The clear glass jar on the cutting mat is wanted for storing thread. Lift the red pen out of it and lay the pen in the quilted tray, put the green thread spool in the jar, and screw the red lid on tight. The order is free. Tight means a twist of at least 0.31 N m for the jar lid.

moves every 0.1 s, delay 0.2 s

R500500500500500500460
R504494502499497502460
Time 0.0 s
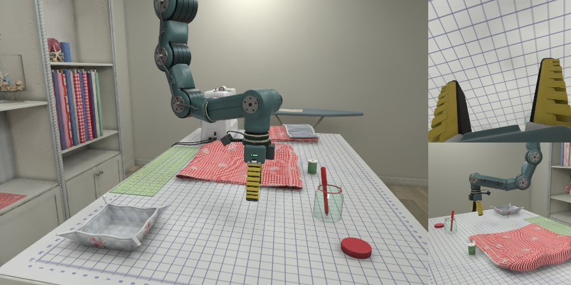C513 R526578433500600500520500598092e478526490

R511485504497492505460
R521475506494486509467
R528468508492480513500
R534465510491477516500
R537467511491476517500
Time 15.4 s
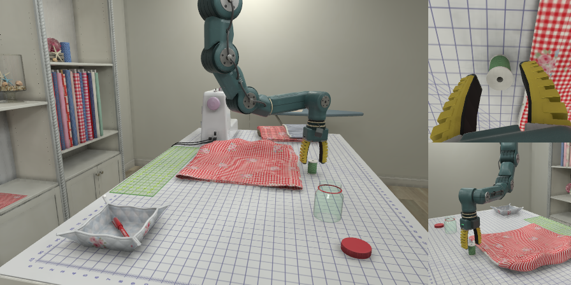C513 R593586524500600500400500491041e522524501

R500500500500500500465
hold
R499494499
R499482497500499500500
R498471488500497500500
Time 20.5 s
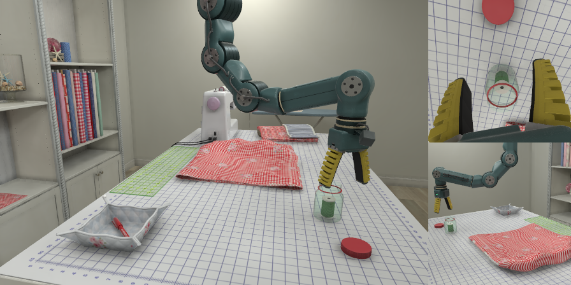C513 R578567414500600501403500475080e529518470

R501503468499502500500e512488480
R501503475499502500500e509491484
R501501484e506494490
R500500494e502498497
Re500500500
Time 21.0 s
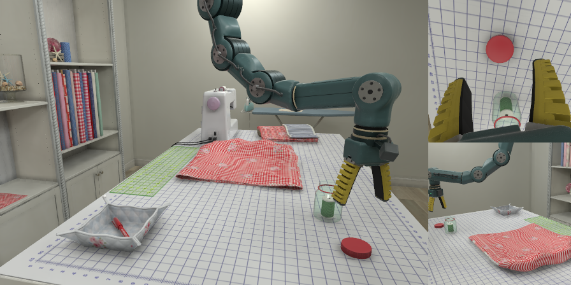C513 R579568398500600500402500479080e536511459

hold
hold
R500512500
R500524500
R499535500
R500540499
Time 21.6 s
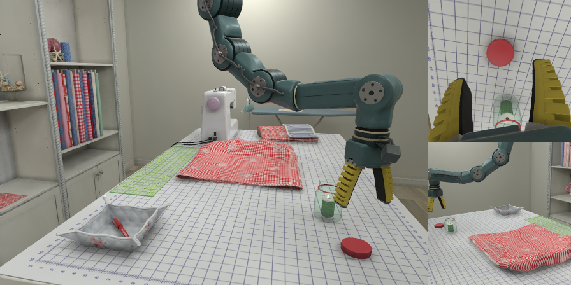C513 R579572398500600500402500479080e536511459

R500540500
R500535500
R500526500
R500519500
R500510500
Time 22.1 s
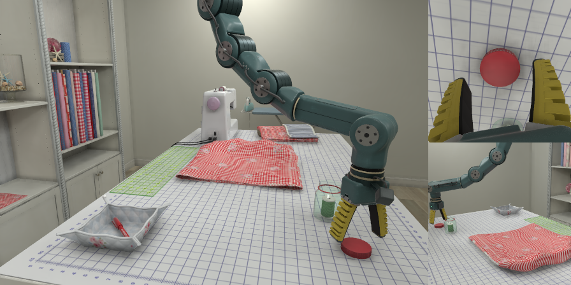C513 R579593398500600500402500479080e539511456

hold
hold
hold
R500500500500501500460
R500500500500501500460
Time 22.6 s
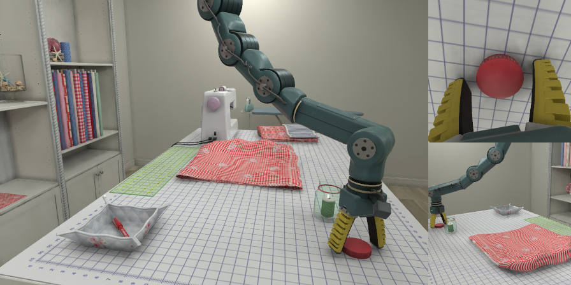C513 R579595398500600500402500479080e539510455

R500500500500500500460
R500500500500500500460
R500500500500500500460
R500501500500500500490
R500499500500499500490
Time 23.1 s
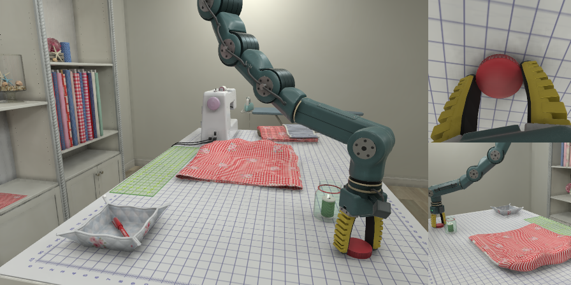C513 R579595397500600500402500479056e539510455

R500488501500498500490
R500474503500497500490
R500460508500494500500
R499451516501492501500
R499449526501491501500
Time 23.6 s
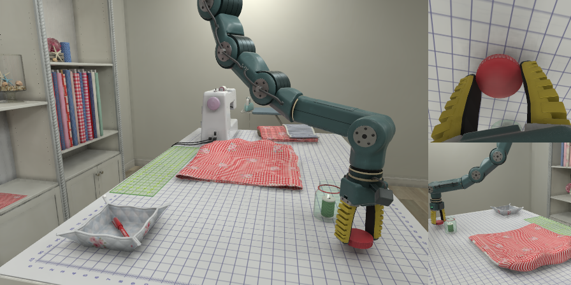C513 R579584399501600499403500474056e536513459

R499454535501490501500
R498468545501490501500
R498480551501491500500
R497491550501493500500
R498498543501494501500
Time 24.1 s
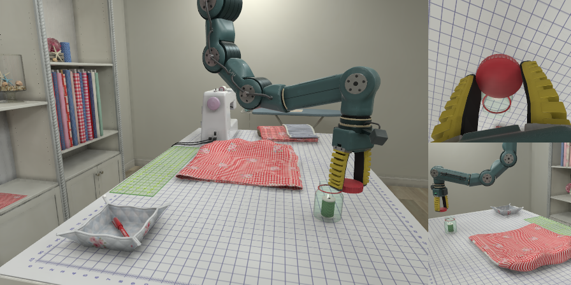C513 R578563420501600499410500457056e526518474

R499501533501495501500
R500502524501497500500
R500502513501498500500
hold
hold
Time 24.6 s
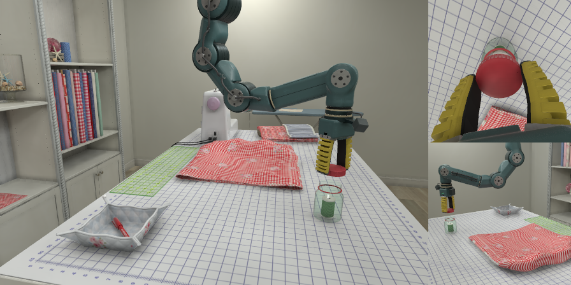C513 R577563436500600499413500450056e519520481

hold
R499506500
R499512501
R499515501
R500514500
R500511500
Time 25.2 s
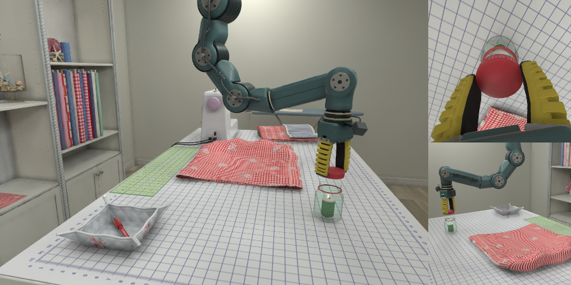C513 R577567436500600500413500450056e518521482

R500509500
R500508500
R500507500
R499507501
R498508501
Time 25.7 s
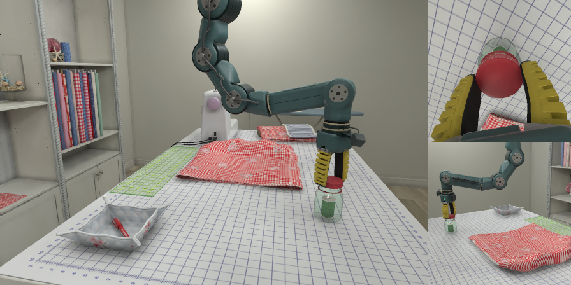C513 R577572436500600500413500450056e518522482

R497510502501500501500
R496512503501503502500
R495512503501514502490
R495512503501528501490
R496512503501540501490
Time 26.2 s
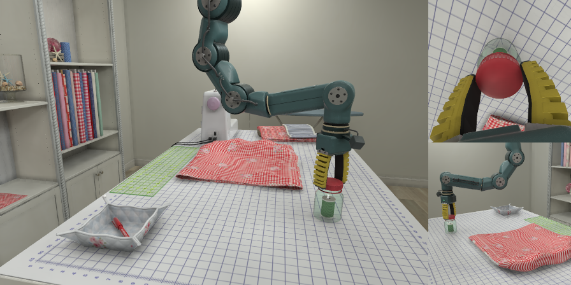C513 R577573436500600499409500458057e518522482

R496512503501547502490
R496512503501550502500
R496512503501551501500
R496512503501552501500
R496512503501552501500
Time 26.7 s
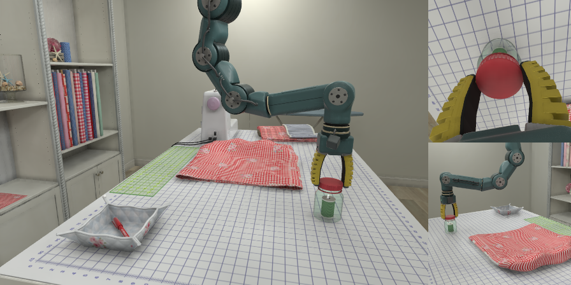C513 R577573436500600499406500533057e518522482

R496512503501551501500
R496512503501551501500
R497512503501551501500
R497512503501552501500
R496512503501552500500
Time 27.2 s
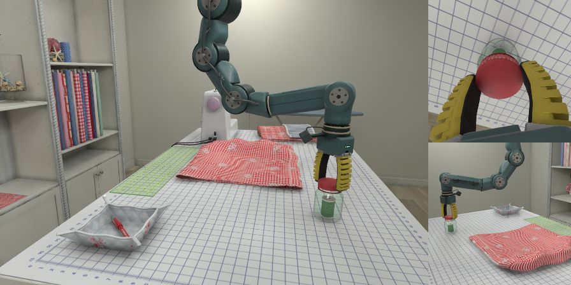C513 R577573436499600499475500597057e518522482

R496512503501551500500
R497512503501551501500
R497512503501551501500
R497512503500551501500
R496512503500552501500
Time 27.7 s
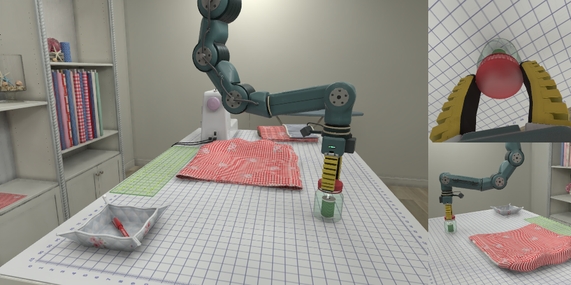C513 R577574436499600500573500568057e518521482

R496512503500552500500
R496511503500551501500
R497511502501551501500
R496512502500550501500
R496511503500543501500
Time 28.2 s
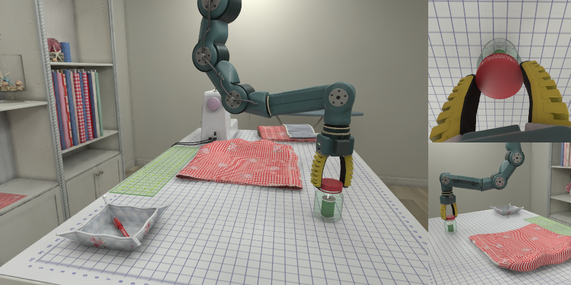C513 R577574436499600500599501488057e518521482

R496511502500533501500
R496511502500519501500
hold
hold
R499505501500501500511
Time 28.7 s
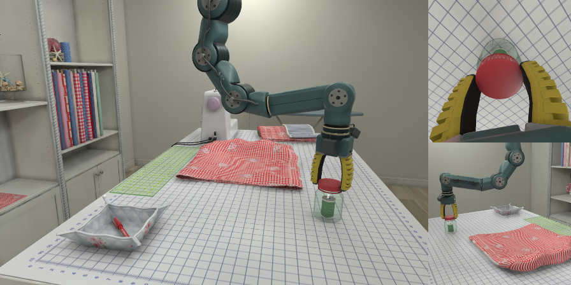C513 R577574436500600500576500435057e518522482

R500499500
R501491500
R502484500
R500490501
hold
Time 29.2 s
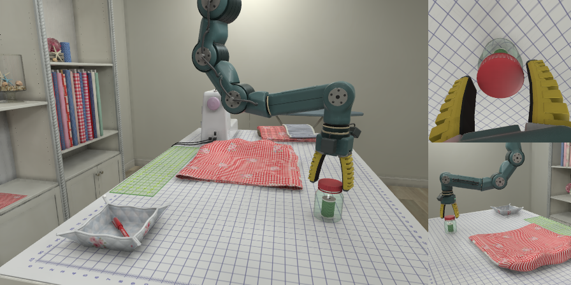C513 R577571436500600500575500434069e518521482

R501499500
hold
R500500500500500500469
hold
hold
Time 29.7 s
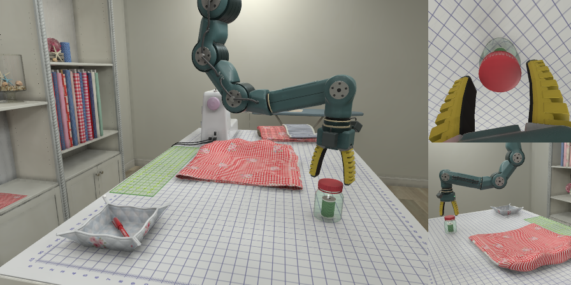C513 R577570436500600500575500434068e518521482

hold
hold
hold
hold
R500503500
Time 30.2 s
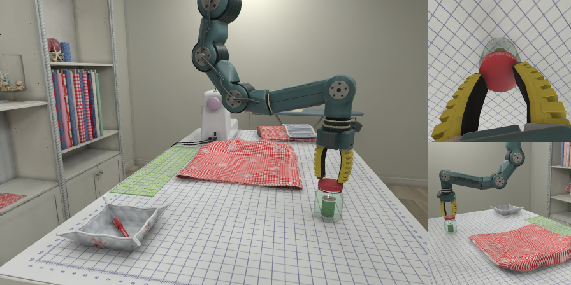C513 R577570436500600500575500434039e518521482

R499506500
R497509501
R495513503501500501500
R493517504501500502497
R491521505501501503500
R491521505501509503500
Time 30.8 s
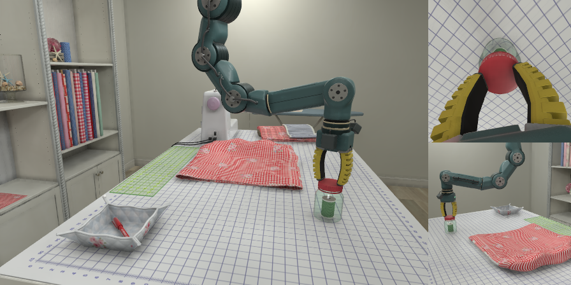C513 R577571436500600500575500434040e518521482

R491521505502519503500
R491521505501526502500
R491521505501529502500
R491521505501526503500
R491521505502521503500
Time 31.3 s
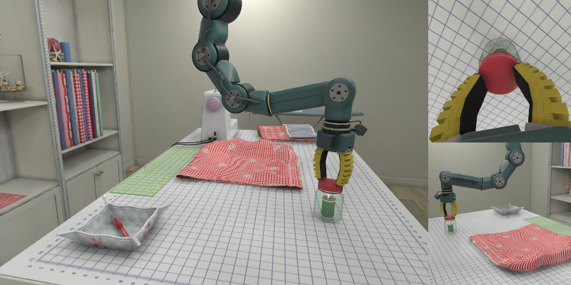C513 R577571436500600499549499413040e517521482

R491521506502513502500
R491521506502507502500
hold
R491521506502502503500
hold
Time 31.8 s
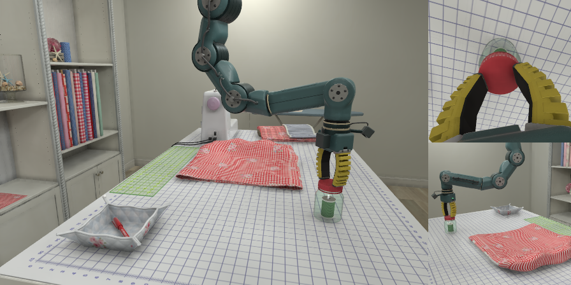C513 R577571436500600500530500405040e518521482

hold
R495510503501502501510
R499499501500501500503
R501488500500501500500
R502476499
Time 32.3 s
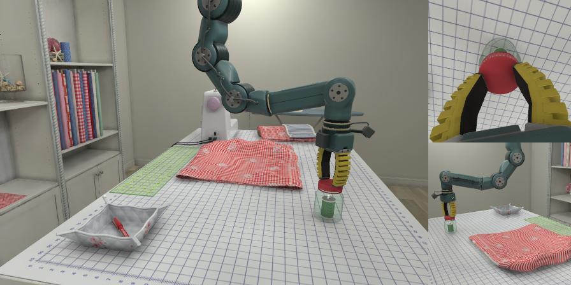C513 R577571436500600500529500404043e518521482

R501469499
R499468500
R500472500
R500480500
R500490500
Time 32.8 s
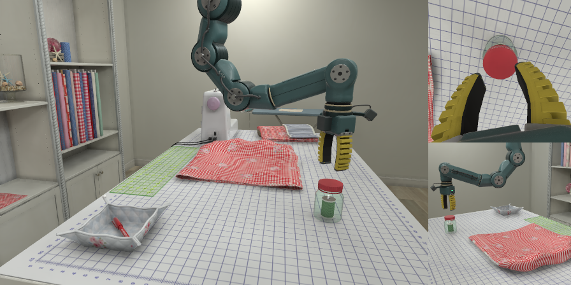C513 R577556436501600499529499404045e520518481

R500497500
hold
hold
hold
hold
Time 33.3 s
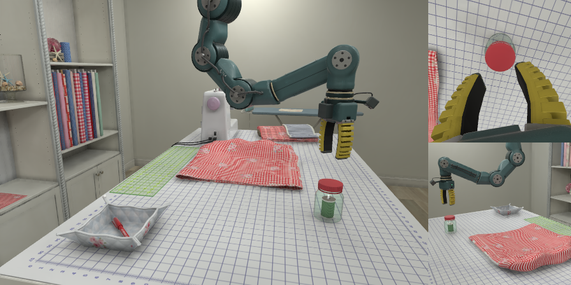C513 R577552436500600500529500404045e521518480

hold
hold
hold
hold
hold
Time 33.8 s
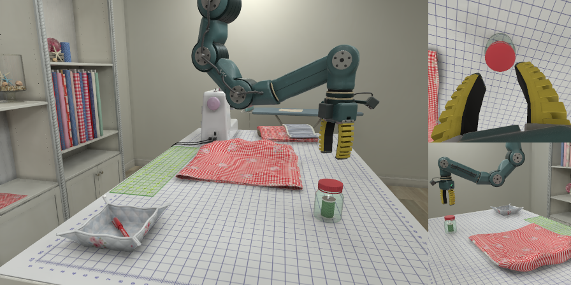C513 R577552436500600500529500404045e521518480

hold
hold
hold
hold
hold
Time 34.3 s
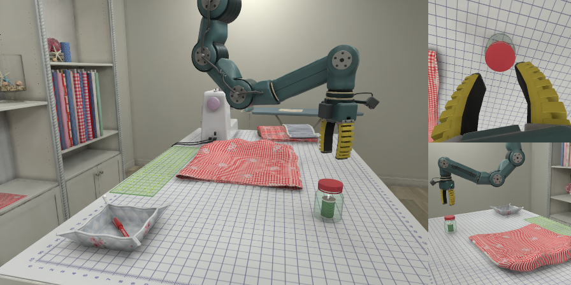C513 R577552436500600500529500404045e521518480

done
